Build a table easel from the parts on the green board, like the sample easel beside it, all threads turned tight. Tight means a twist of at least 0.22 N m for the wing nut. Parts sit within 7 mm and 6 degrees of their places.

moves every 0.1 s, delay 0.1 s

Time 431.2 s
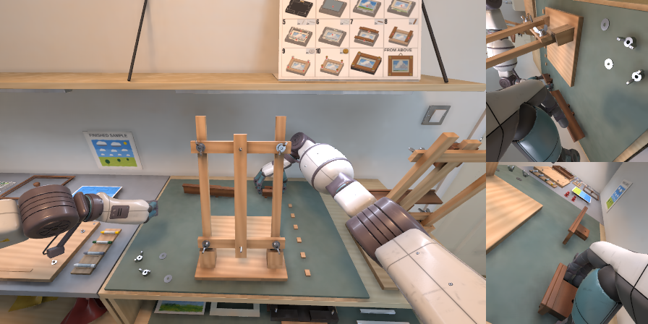C530 R537641428499600500400499510078t521509653i533607655m509607654e582585321 L423611367482552583403479492026t521474653i522410654m509445593e336551238 E500530

hold
R500501500
hold
Rt500502500i500499500m500498500
Rt500505500i500495500m500495500
hold
Rt500505500i500495500m500495500
Rt500504500i500495500m500495500
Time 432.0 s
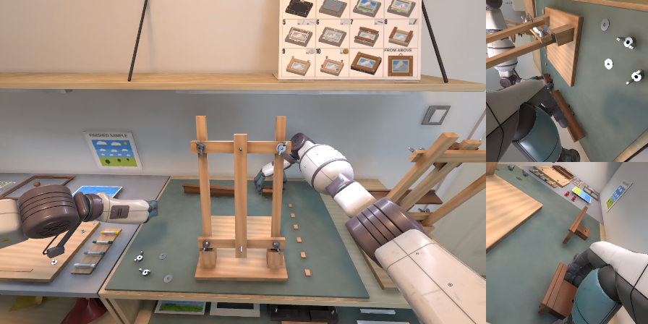C530 R537642428499600500400499510071t522513653i533604655m509604654e582586321 L424611367482552583403479492026t521474653i522410654m509445593e336551239 E500530

Rt500504500m500495500
Rt500504500i500495500m500495500
Rt500504500i500495500m500495500
Ri500495500m500495500
Rt500503500i500495500m500495500
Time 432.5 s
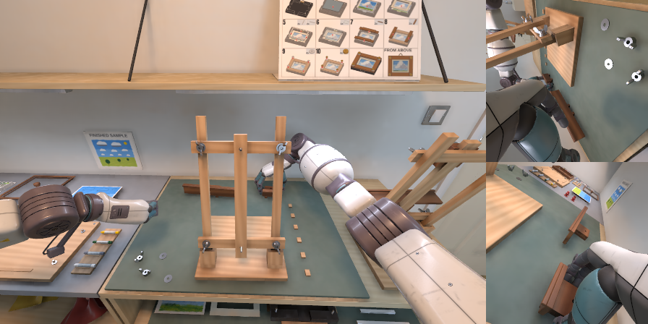C530 R537642428499600500400499510060t522518653i534601655m509597654e582586321 L424611367482552583403479492026t521474653i522410654m509445593e336551239 E500530

Rt500499500i500495500m500501500
Ri500495500m500501500
Ri500495500
Ri500494500
hold
Ri500494500
Ri500494500
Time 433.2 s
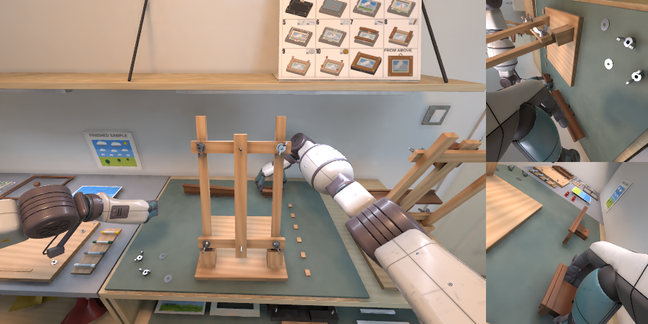C530 R537641428499600500400499510058t522518653i534596655m509596654e582586321 L424611367482552583403479492026t521474653i522410654m509445593e336551239 E500530

Ri500493500
Rt500507499i499496499m500497499
Rt501521497i499490498m500491498
Rt502534493i498484496m500485496
Rt503535492i498481496m499484496
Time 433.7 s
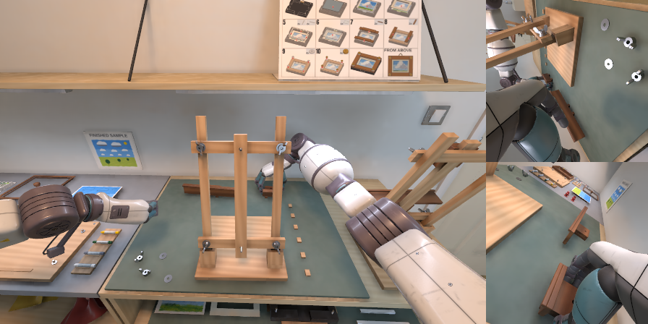C530 R537641428499600500400499510053t521521653i534594655m509594654e582586321 L424611367482552583403479492026t521474653i522410654m509445593e336551239 E500530

Rt503535491i498479495m499482495
hold
hold
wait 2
R501495500
R501489500
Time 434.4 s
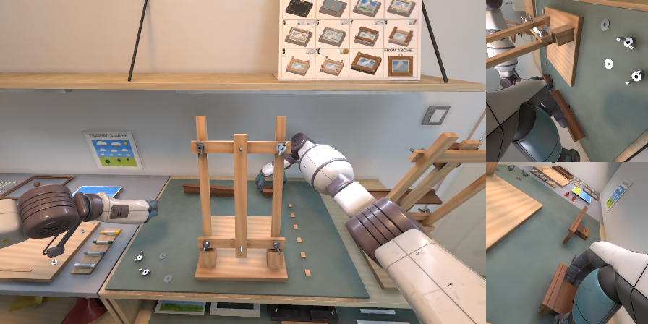C530 R537641428499600500400499510052t521521653i534593655m509594654e582586321 L424611367482552583403479492026t521474653i522410654m509445593e336551239 E500530

R500482500
R499479500e507492501
R500482500e506492501
R500487500
hold
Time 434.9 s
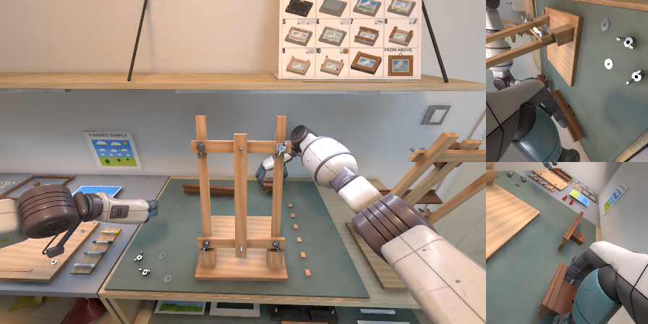C530 R537633428499600500400499510052t521521653i534593655m509593654e584583321 L423611367482552583403479492026t521474653i522410654m509445593e336551239 E500530

R500498500
hold
hold
B499500500
B490501500
B475501500
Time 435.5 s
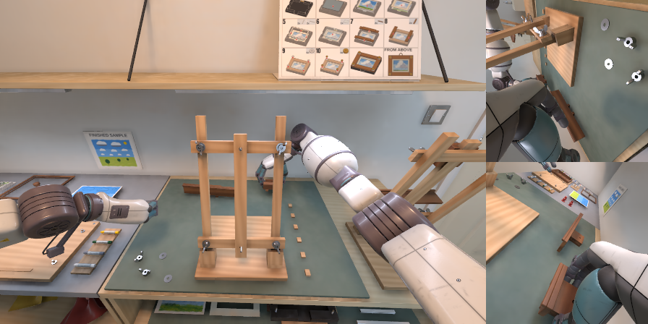C530 R537632428499600500400499510052t521521653i534593655m509593654e585582321 L423611367482552583403479492026t521474653i522410654m509445593e336551238 E500530

B461502500
B453503501
B453503501
B463502500
B480501500
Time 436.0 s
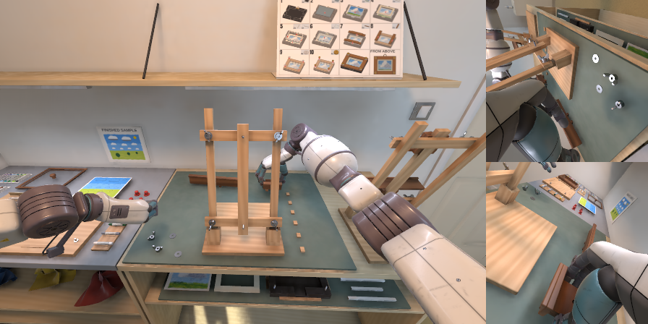C530 R537630429499600501400499510052t521521653i534593655m509593654e585582325 L423610368482552584403479492026t521474653i522410654m509445593e336551243 E500530

hold
hold
hold
hold
hold
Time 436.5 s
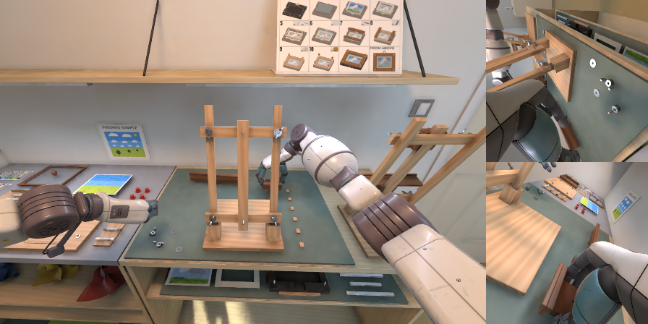C530 R537632427499600500400499510052t521521653i534593655m509593654e585582320 L424611367482552583403479492026t521474653i522410654m509445593e335550237 E500530

hold
hold
hold
hold
hold
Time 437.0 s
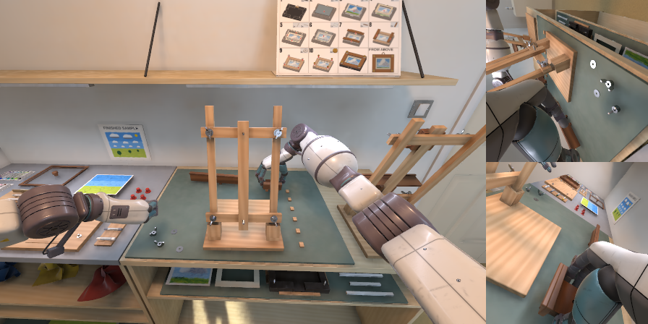C530 R537632428499600500400499510052t521521653i534593655m509593654e585582321 L423611367482552583403479492026t521474653i522410654m509445593e336551238 E500530

R500493493503499497500
R502488487507498493500
R510485482510498490500
R518483479512497489500
R525482477513496489500
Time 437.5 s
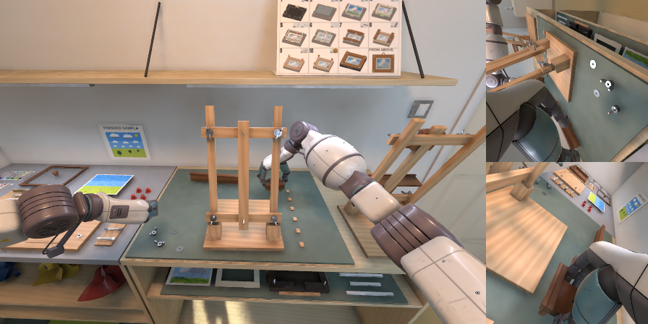C530 R540626423511599512401510508052t521521653i534593655m509593654e594587317 L424611367482552583403479492026t521474653i522410654m509445593e336551238 E500530

R528482476513495489500
R529482476513495489500
R528483476513494490500
R527482475513494490500
R525481473513494491500
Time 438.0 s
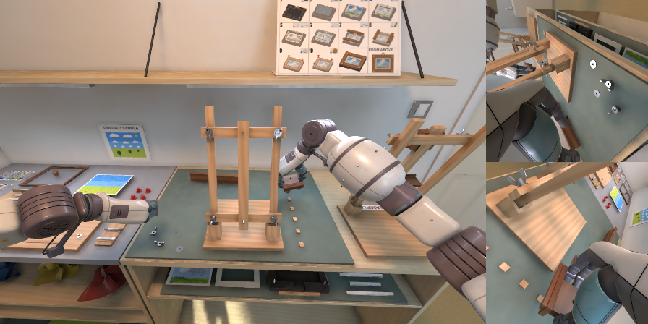C530 R557615410529586541405530503052t521521653i534593655m509593654e622590301 L423611367482552583403479492026t521474653i522410654m509445593e336551238 E500530

R522479472513493492500
R518478471514492493500
R514475470514492494500e537492469
R510474468514492495500
R506471466515491497500
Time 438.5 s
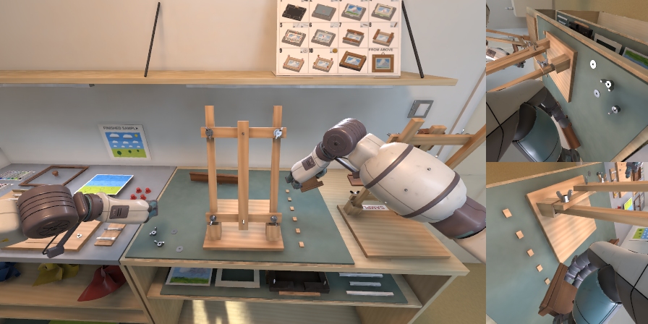C530 R566603397532570564409541501052t521521653i534593655m509593654e639588288 L423611367482552583403479492026t521474653i522410654m509445593e335551238 E500530

R502469464515491500500
R497466463515491503500
R491465463514492506500
R484466466513493508500
R479467469512494509500
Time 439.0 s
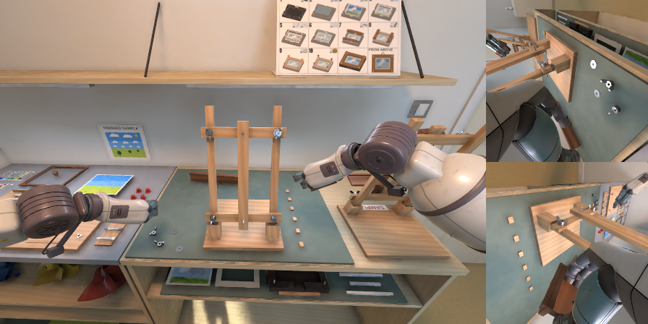C530 R564584379519549585408538499052t521521653i534593655m509593654e655584269 L423611367482552583403479492026t521474653i522410654m509445593e335551238 E500530

R473468472510496510500t504535491i498480496
R468469474509497511500
R464472477508498511500
R461474480507499511500
R458475483506499510500
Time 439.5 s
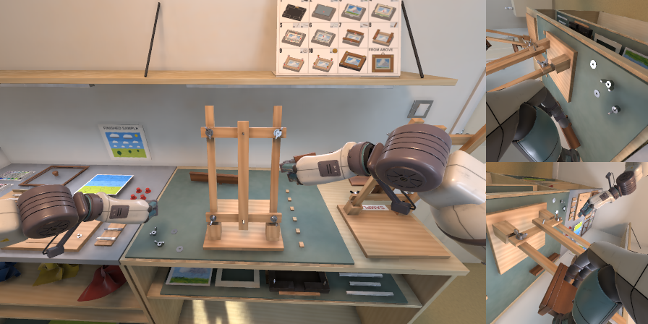C530 R547567365506536593402521499052t522521653i534593655m509593654e657585264 L423611367482552583403479492026t521474653i522410654m509445593e335551238 E500530

R455477485506499509500
R454478488505500509500
R453479490504501509500
R452480495504501508500
R452483501504501507500
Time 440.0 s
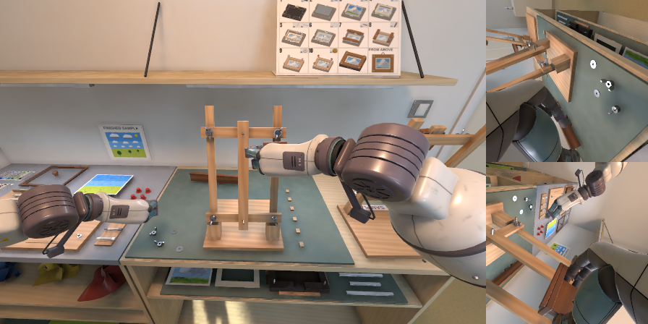C530 R523555358502529596400504500052t522521653i534593655m509593654e641595281 L423611367482552583403479492026t521474653i522410654m509445593e335551238 E500530

R457488510502500504500
R465493518
R480498520
R492501517
R499502510
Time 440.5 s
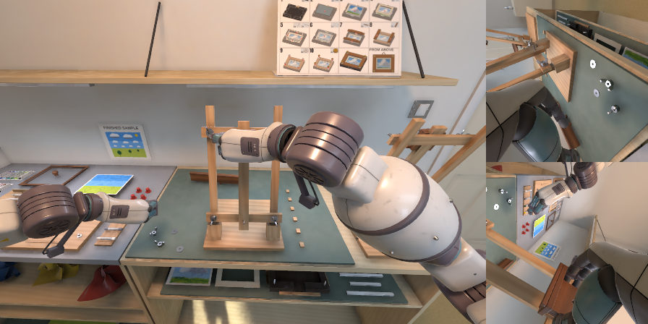C530 R505550365501527596400499501052t522521653i534593655m509593654e620599297 L424611367482552583403479492026t521474653i522410654m509445593e336551238 E500530

hold
hold
hold
R500501504
R500502508
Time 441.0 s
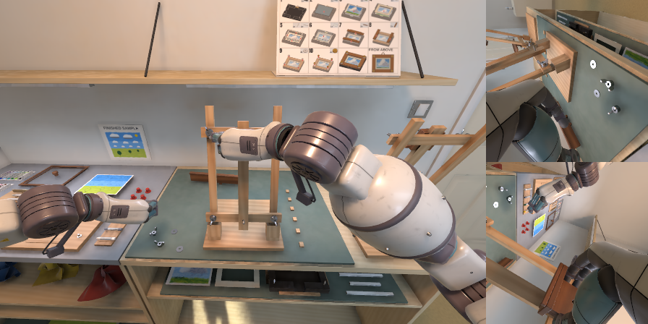C530 R505551367500526596400499501052t522521653i534593655m509593654e619599298 L424611367482552583403479492026t521474653i522410654m509445593e336551238 E500530

R500502509500500499500
R499502508
R499501505500500499500
hold
hold
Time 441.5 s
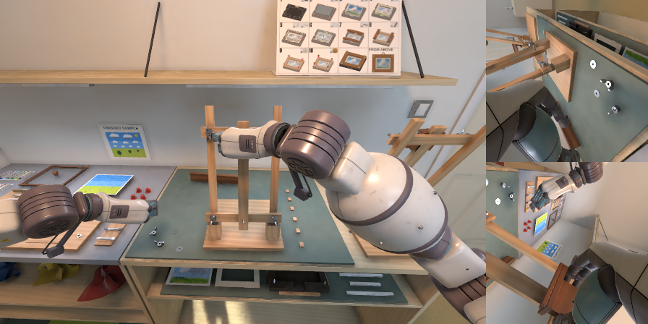C530 R505552371501526596400501501052t522521653i534593655m509593654e619599298 L423611367482552583403479492026t521474653i522410654m509445593e336551238 E500530

hold
R501500500
R502500501
R501500502
R500501504t502535491
R500501505
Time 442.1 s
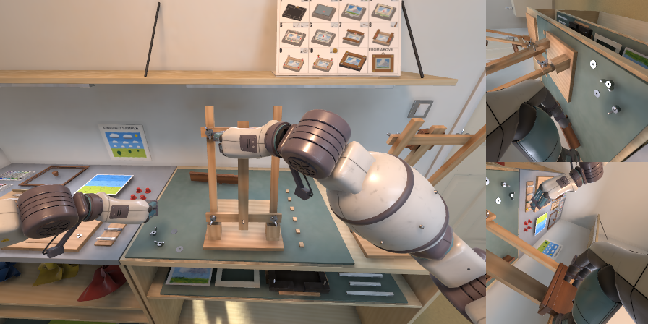C530 R505552371501526596400501501052t522521653i534593655m509593654e619599298 L423611367482552583403479492026t521474653i522410654m509445593e335551238 E500530

R500501506
hold
hold
hold
R500500502
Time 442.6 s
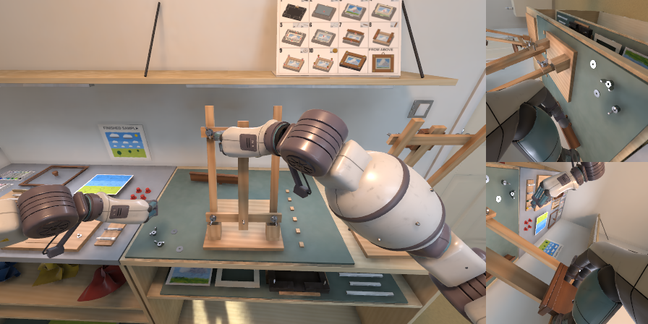C530 R505552373501526596400501501052t522521653i534593655m509593654e619599298 L423611367482552583403479492026t521474653i522410654m509445593e336551238 E500530

R500501504
R500501504
R500501504
hold
hold
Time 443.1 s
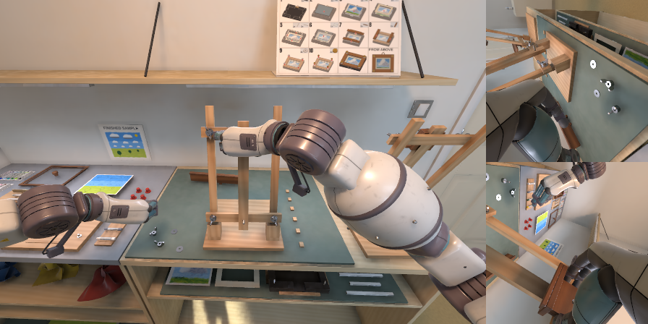C530 R505553375501526596400500501052t522521653i534593655m509593654e619599298 L423611367482552583403479492026t521474653i522410654m509445593e336551238 E500530

hold
R500501503
R500502506
hold
R500500502
hold
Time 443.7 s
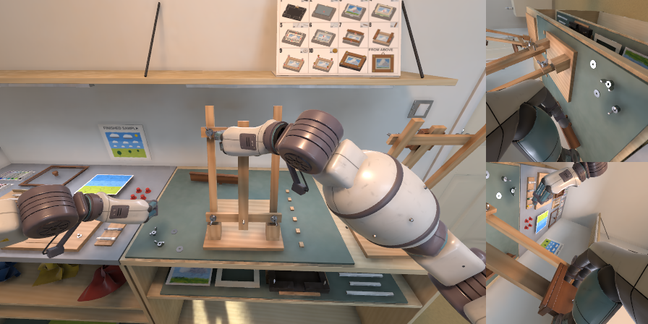C530 R505553376501526596400501501052t522521653i534593655m509593654e619599298 L423611367482552583403479492026t521474653i522410654m509445593e336551238 E500530

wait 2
Rt500518497i499490498m500491498
R501500500t501500500i500499500m500499500
Rt500499500i500501500m500501500
hold
Rt500501500i500501500m500501500
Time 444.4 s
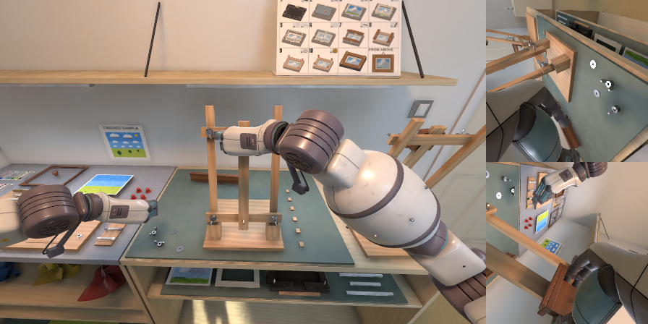C530 R505553376501526596400500501055t522519653i534594655m509594654e619599298 L424611367482552583403479492026t521474653i522410654m509445593e336551238 E500530

R500500500t499500500i500501500m500501500
Rt500496500i500505500m500505500
Rt499492500i500509500m500510500
Rt499490500i500510500m500511500
Ri500508500m500508500
